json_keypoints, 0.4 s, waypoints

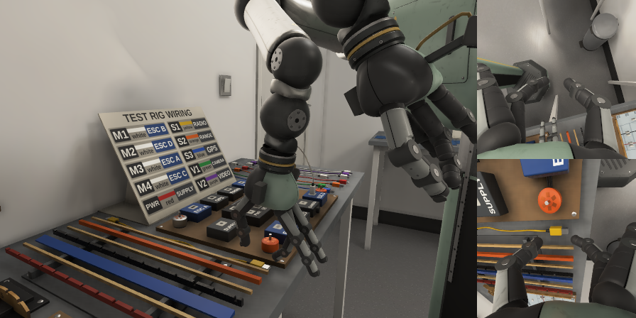R 451 43 51, 12 -11 -99, -75 65 -16, 46, tips 0 -32 145, 23 102 129, 0 31 146, -23 102 129. L 318 265 229, -32 40 -86, 86 50 -8, 23, tips 0 21 145, 23 -101 131, 0 -19 146, -23 -101 131. Base. Camera 581 530 317, -18 -96 -21, -98 18 0
{"right": {"points": [436.7, 55.7, 169.2, 475.4, 21.7, 55.9, 426.3, 64.2, 45.5], "thumb": [0.0, -32.1, 145.1], "index": [23.0, 102.4, 129.4], "middle": [0.0, 31.3, 146.5], "ring": [-23.0, 102.5, 129.0]}, "left": {"points": [355.5, 217.1, 332.4, 336.0, 275.8, 227.3, 299.2, 254.4, 230.9], "thumb": [0.0, 21.0, 144.8], "index": [23.0, -101.0, 130.7], "middle": [0.0, -19.5, 146.1], "ring": [-23.0, -101.0, 130.7]}, "base": [0.0, 0.0, 0.000]}

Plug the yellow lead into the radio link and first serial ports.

{"right": {"points": [437.6, 53.2, 159.9, 475.4, 20.8, 45.8, 425.4, 63.5, 36.4], "thumb": [0.0, -32.7, 144.7], "index": [23.0, 102.1, 129.4], "middle": [0.0, 32.0, 146.7], "ring": [-23.0, 102.2, 129.3]}, "left": {"points": [356.4, 217.1, 331.9, 336.9, 276.2, 227.0, 299.6, 254.4, 230.6], "thumb": [0.0, 21.4, 144.9], "index": [23.0, -103.4, 128.4], "middle": [0.0, -19.6, 146.1], "ring": [-23.0, -103.4, 128.4]}, "base": [0.1, 0.4, 0.001]}
